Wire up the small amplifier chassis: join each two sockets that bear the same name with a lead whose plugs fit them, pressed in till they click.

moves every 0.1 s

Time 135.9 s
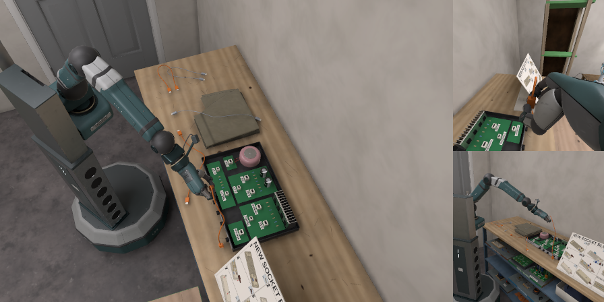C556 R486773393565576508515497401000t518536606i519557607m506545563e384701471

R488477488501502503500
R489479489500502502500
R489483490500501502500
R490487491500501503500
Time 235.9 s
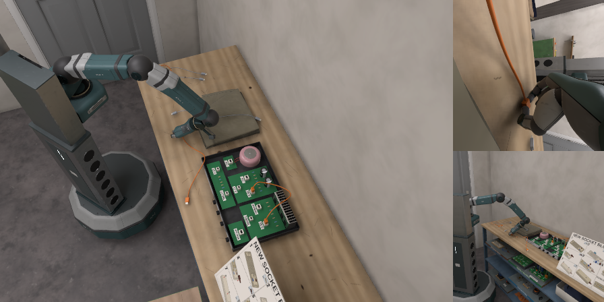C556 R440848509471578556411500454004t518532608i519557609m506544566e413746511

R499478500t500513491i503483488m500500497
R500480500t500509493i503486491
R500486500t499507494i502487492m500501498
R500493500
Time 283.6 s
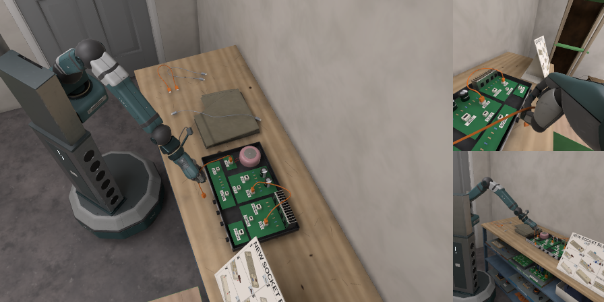C556 R475805424549586513531496405000t518541607i519549607m507545563e382710489

hold
hold
hold
hold
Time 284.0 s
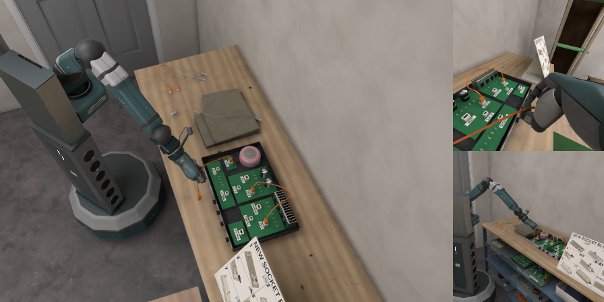C556 R475805424549586513531496405000t518541607i519549607m507545563e382710489

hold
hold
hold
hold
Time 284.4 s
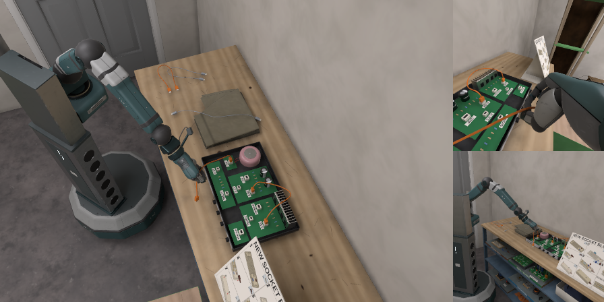C556 R475805424549586513531496405000t518541607i519549607m507545563e382710489

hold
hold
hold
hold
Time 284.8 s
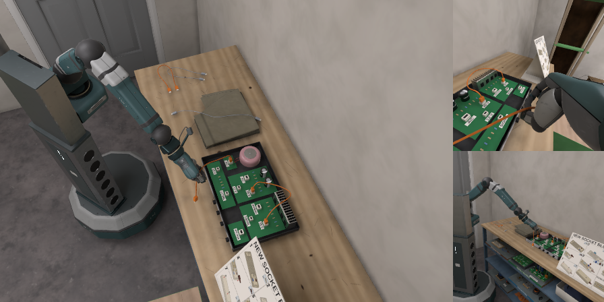C556 R475805424549586513531496405000t518541607i519549607m507545563e382710489

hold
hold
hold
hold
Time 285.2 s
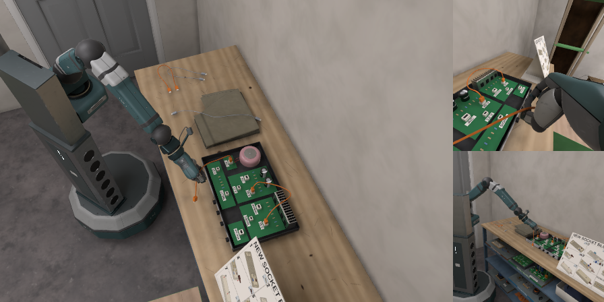C556 R475805424549586513531496405000t518541607i519549607m507545563e382710489

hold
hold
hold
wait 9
R498502504500499501500
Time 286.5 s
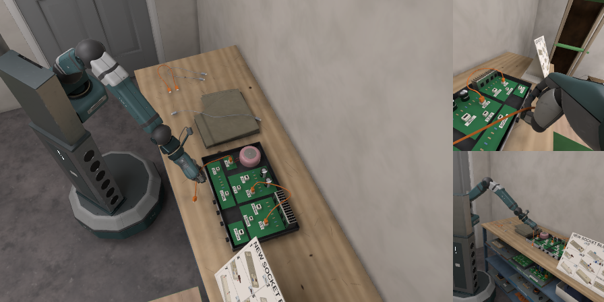C556 R475805424549586513531496405000t518541607i519549607m507545563e382710489

R495506509499498502500
R491512514499496504500
R488516518499495505500
R487518521499494506500
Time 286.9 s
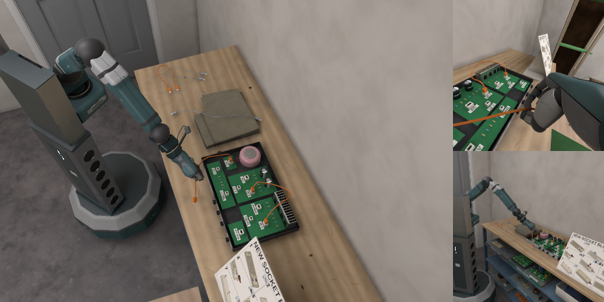C556 R471810430544589514536497407000t518541607i519549607m507545563e381709490

R487518522499493506500
R486519522499493506500
R486518521499493506500
R488517519499494506500
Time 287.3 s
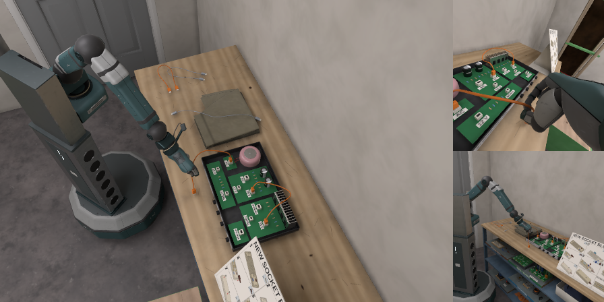C556 R464818439534593516545498411000t518541607i519549607m507545563e381708492

R491515516499494505500
R500513508499496503500
R510510499500498502500
R518508490500499501500
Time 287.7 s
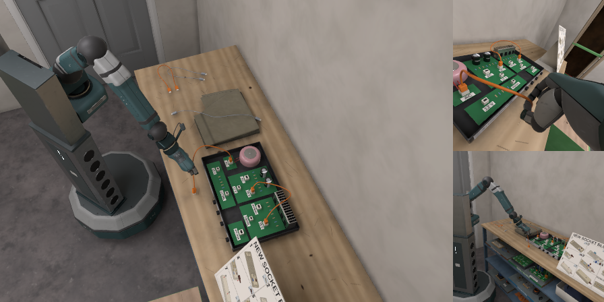C556 R464824442529594516551500414000t518541607i519549607m507545563e384710491

R522507486
R523507484
R523507484500500500500
R523507484
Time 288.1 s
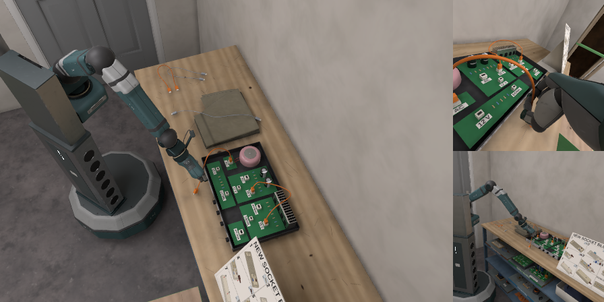C556 R472826437528595517551500414000t518541607i519549607m507545563e389718488

R523507484
R523507483
R524506484
R524506485
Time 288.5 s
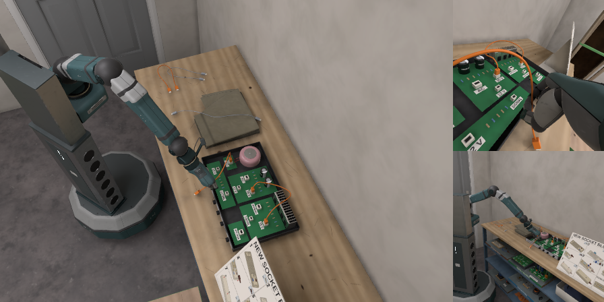C556 R484830429528595517551501414000t518541607i519549607m507545563e394728484

R524507487499499500500
R525507493499498500500
R525507500500498499500
R523506505500498499500
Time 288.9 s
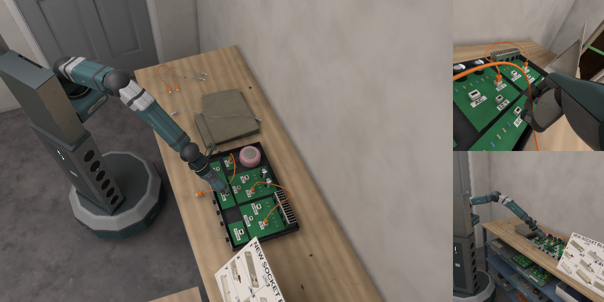C556 R493832426527595517553500415000t518541607i519549607m507545563e399740483

R520505507500498499500
R515504506500498500500
R511503505500498500500
R507501503
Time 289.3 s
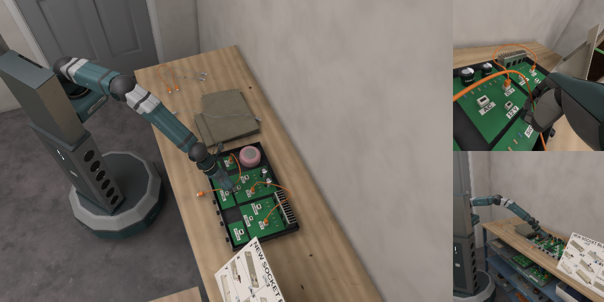C556 R502835428526595518556501417000t518541607i519549607m507545563e402747484

hold
hold
hold
Rt501512493i502491494m500500501
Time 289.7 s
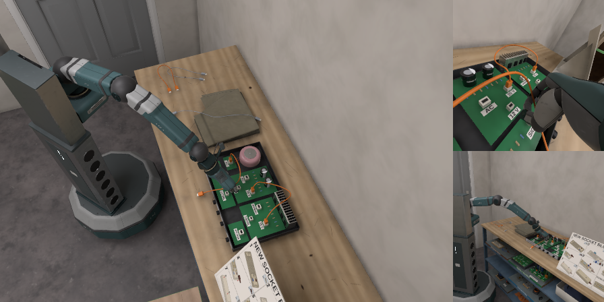C556 R502835429527595518556500417000t518541607i519549607m507545563e403747484

Rt501510494i502493495m499500500
Rt500508495i501495496m500501497
Rt500506495i501496496m500501497
Rt500504496i501498497
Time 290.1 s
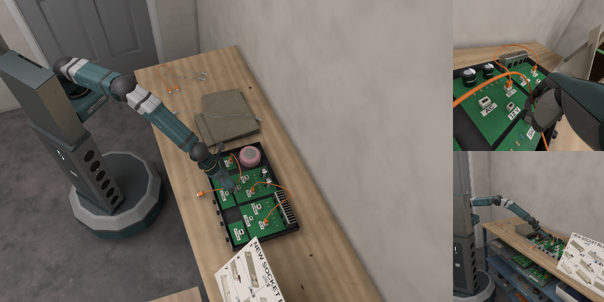C556 R502835429527595518556500417000t517541606i519550607m507546561e403747484

Rt500500499i500501500m500501498
Rt500499499m500499502
Ri500501500m500499504
Rt500496500i500505500m500499505
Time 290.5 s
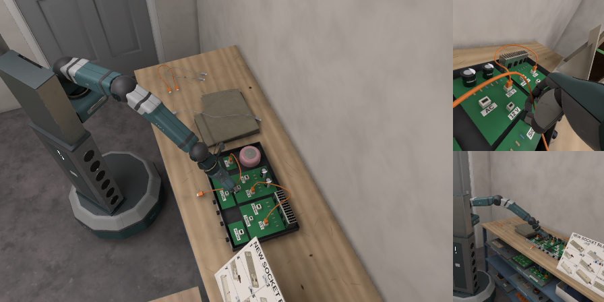C556 R502835429527595518556500417000t517539605i519552607m507545562e403747484

Rt500488501i499514501m500500507
Rt500484502i498518501m500499509
Rt500486502m500500506
Rt500493500m500499505
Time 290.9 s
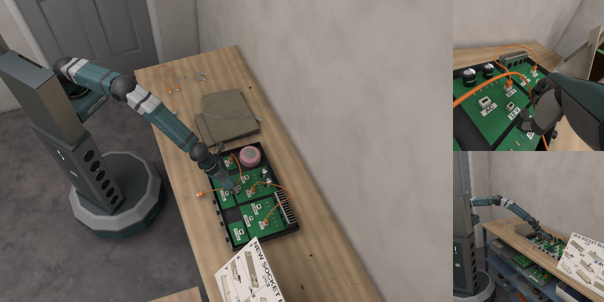C556 R502835429527595518556500417017t517525607i518569608m507544571e403747484

Rt500498499m500499503
hold
Rt500501500i500499500
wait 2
Rt500501500
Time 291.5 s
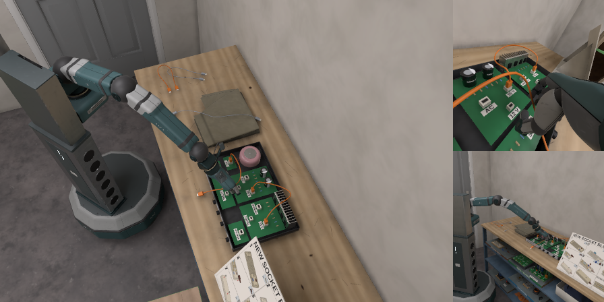C556 R502835429527595518556500417018t517523607i518570608m507543574e403747484

R499499500
R496497500500501499500
R491495500501503497500
R484493500502505496500
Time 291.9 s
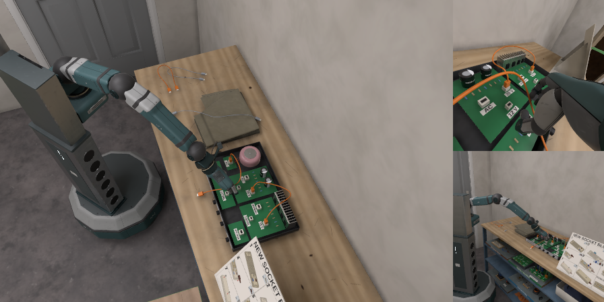C556 R501834429529594518554499416018t517524606i518570608m507543574e402744484

R478491500502507495500
R475494499503508494500
R473499498503509494500
R472503498503508494500
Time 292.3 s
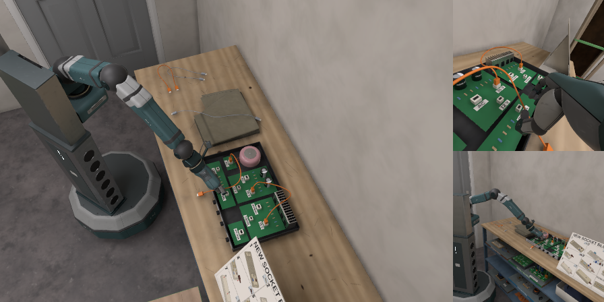C556 R489832428541590517542498409018t517524606i518570608m507543574e397733484

R472505498503508495500
R472506497503508495500
R472506497502508495500
R472506497502507496500
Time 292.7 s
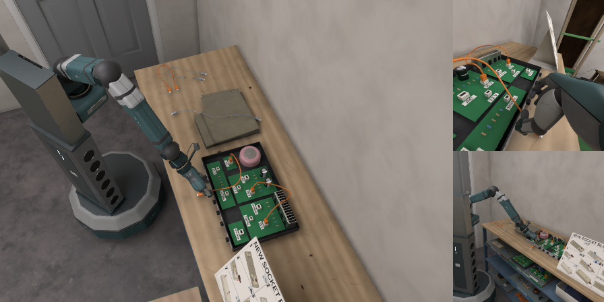C556 R477834427549586515531499405018t517524606i518570608m507543574e393727483

R473505497502506497500
R474505497501505497500
R475505497501505498500
R481504497501504498500
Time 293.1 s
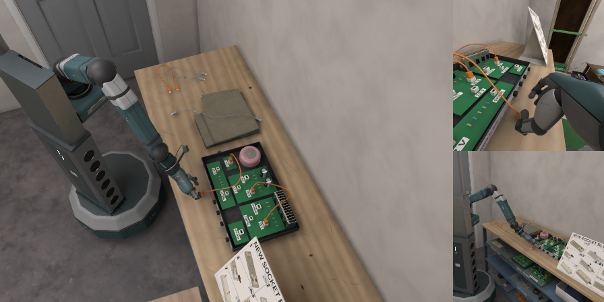C556 R467836426554583512523499403018t517524606i518570608m507543574e389724481

R487503498501503499500
R493502499
hold
hold
hold
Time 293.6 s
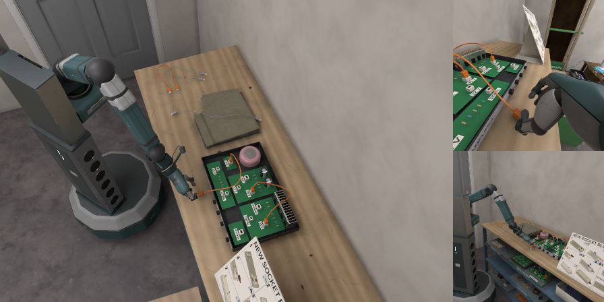C556 R464836425555583512521500402018t517524606i518570608m507543574e388723480

R503504501
R508509502500499500500
R513516503500498500500
R515520503500498500500
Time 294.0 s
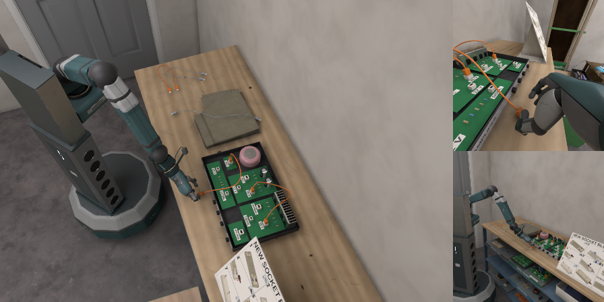C556 R467839426555583513523500403018t517524606i518570608m507543574e390727480

R511520503500498500500
R505517502
R501514501
R500510500
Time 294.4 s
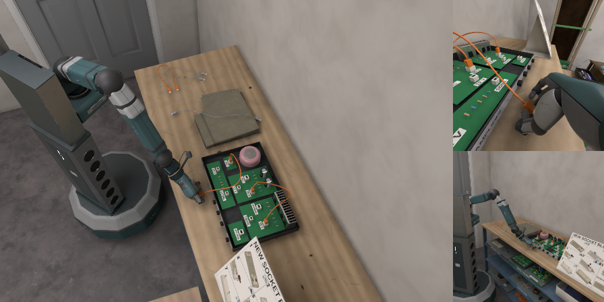C556 R471848427554583514525500403018t517524606i518570608m507543574e393734479

R500506500
hold
hold
Rt500504500i500495500
hold
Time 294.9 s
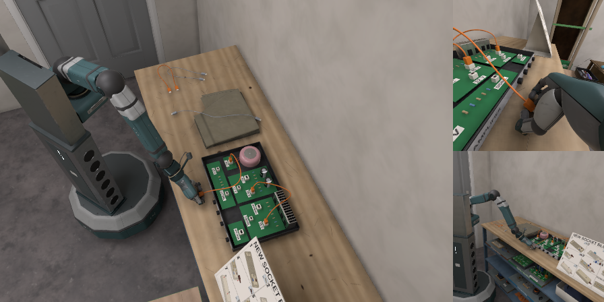C556 R471849427554583514525500403017t517525607i517569608m507543574e394735478

Rt500504500i500495500
Ri500495500
Rt500502500i500495500
Rt500502500
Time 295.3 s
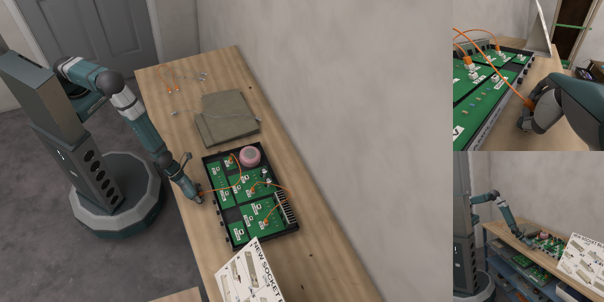C556 R471849427554583514525500403009t517529607i518562608m507543574e394735478

Rt500503500
Rt500503500
Rt500500499i500498499
Rt501502498i501495498m500500498
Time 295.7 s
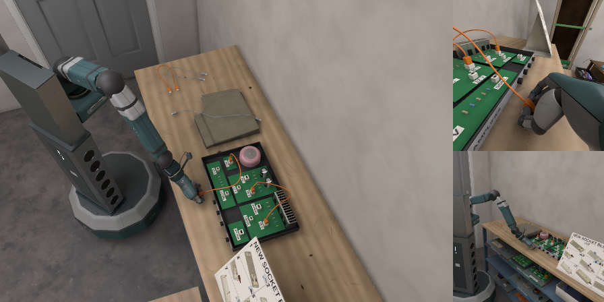C556 R471849427554583514525500403006t517531607i518561608m507543574e394735478

Rt501504497i502493496m500500497
Rt501505498i501494497m500500497
Ri501494498m500500497
Rt500503499i500495499m500500497
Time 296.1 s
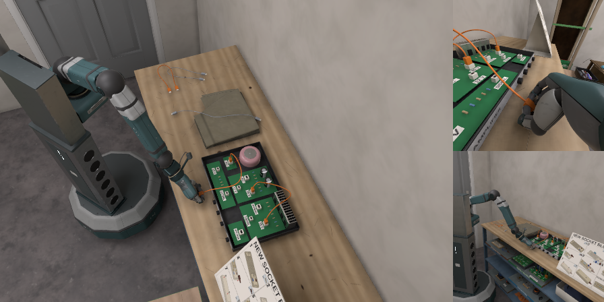C556 R471849427554583514525500403004t518532606i519559607m507543571e394735478

Rt500502499i501496499m500500497
Rt499501500i500497499m500500497
Rt499500500m500500497
R499500500499498502500i500497499m500501499
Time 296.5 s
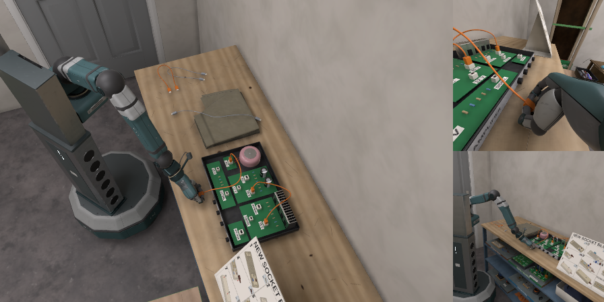C556 R471849427554583514525500403004t518532607i518559608m507543567e394735478

R497500500498496505500t500500499i500498499m500500501
R495500500497494508500t500500499m500500503
R494500500497491511500m500500503
R495500500496491511500m500500503
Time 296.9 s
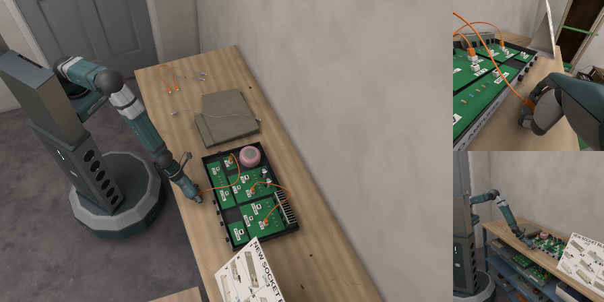C556 R468850427543589515533500406005t517531606i518559608m507544569e393734478

R496500500497492508500
R495501500497492508500m500500502
R495501500496492508500t500499500
R496500500496492507500i500499499
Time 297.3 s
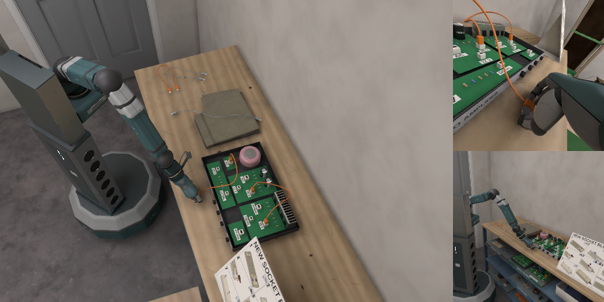C556 R466850427530594514545499411005t517531606i518559608m507543571e393733478

R496500500496492507500
R496500500496492507500t500501499
R496501500496491507500t500503499i500497499
R495501501494487509500t501504499i501496499m500500498
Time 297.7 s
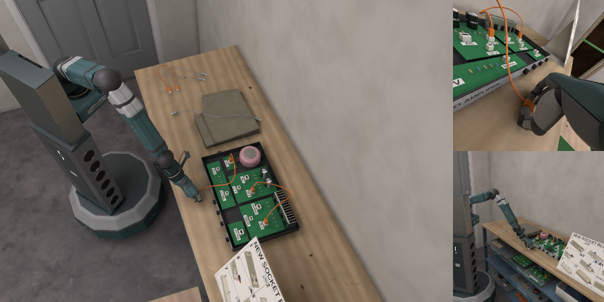C556 R464851427518598512556500417005t518531606i518559608m507544571e392732478

R493501501491483510500m500500497
R493500500489480511500t500502499
R493500500488479511500t499501499i500498499m500500497
R496500501488479510500m500500499
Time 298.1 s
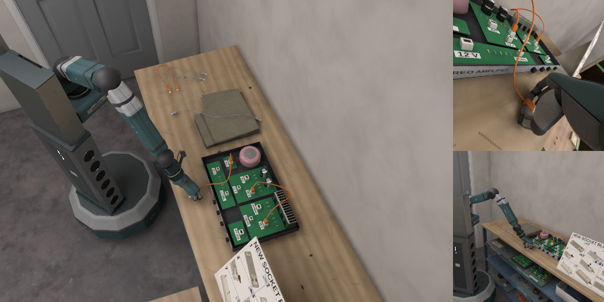C556 R460851426501600499577499436004t518532607i519559608m507544568e392731479

R498501501488479509500t500500499
R500501501489482507500i500498499m500500502
R500501501491486505500
R500501501493490504500i500499500m499500503
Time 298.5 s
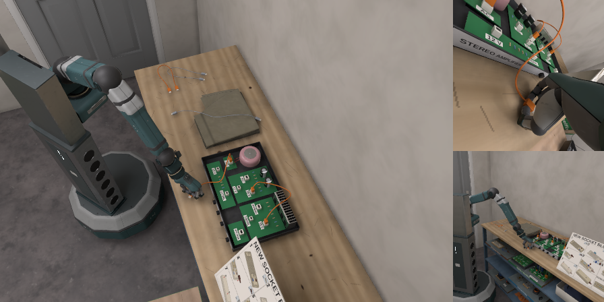C556 R459851426492598481591499459005t518531606i518559608m507544569e392730480

R500501500494492503500t499500500
R500501500493492502500i500498500
R500501501492490503500t499501500
R500501501493491503500t500502499m500500499
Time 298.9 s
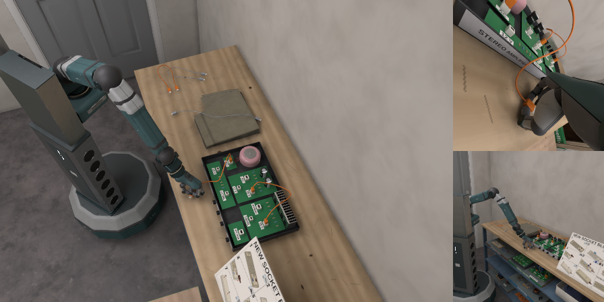C556 R459850426492595471595499470005t518531606i518559608m506543570e393730480

R500501500494493502500
R499501500493492501500t500501499
R499501500491491501500
R500501500492492501500t500500499m500500501
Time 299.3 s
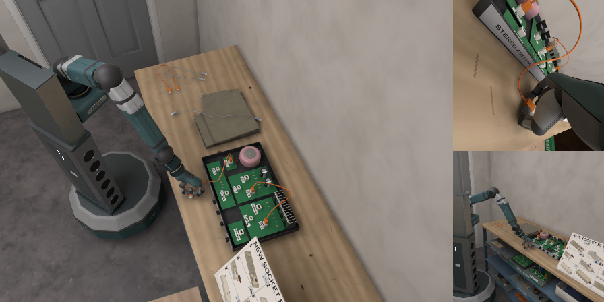C556 R460850425494591458599499484005t518532606i518559608m506543570e393730481

R500502500493493501500i500499500
R500502500492493501500
R500501501491492501500m500500501
R499501501491493500500i500498500
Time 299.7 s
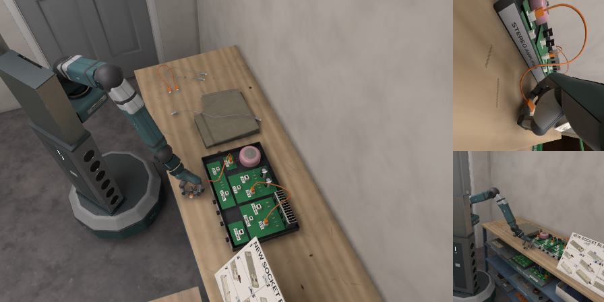C556 R460850425498585447600500495005t518531606i518559608m506543570e393730481

R499501500492494500500t500502499m500501500
R500502500492494500500t500502500m500501499
R500502500491494500500t499501500
R499502500491494500500m500500499
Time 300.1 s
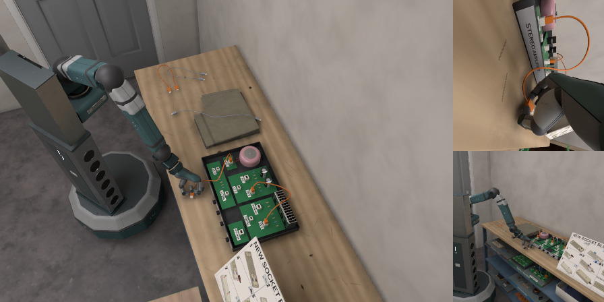C556 R460850425503577436600500505005t518532606i518559608m506544570e394731481

R499502500492495499500t499500500
R499502500490495499500m500500501
R499501500488494499500
R500501500489495499500i500498499
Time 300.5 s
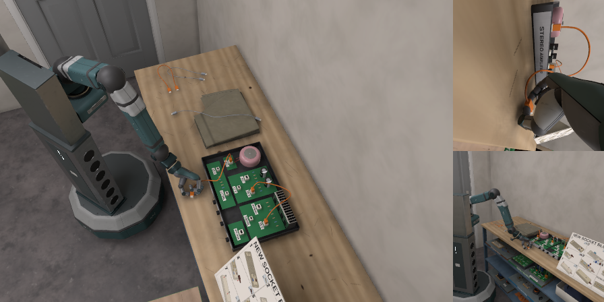C556 R460849425510566426599500513005t517532606i518559608m506544570e395733481

R500501500493497499500t500499500m500500501
R499501500496499499500
Rm500500502
R500501499500500500500
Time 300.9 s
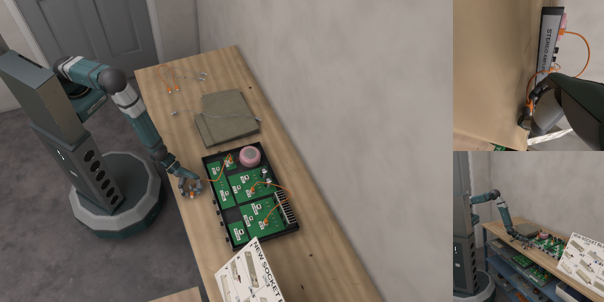C556 R460849425513561422599500516006t517531606i518559608m506544571e396734481

Rt500501500
Rt500502499i500497499m500500499
Rt501505498i501495498m500500497
Rt501511495i502489494
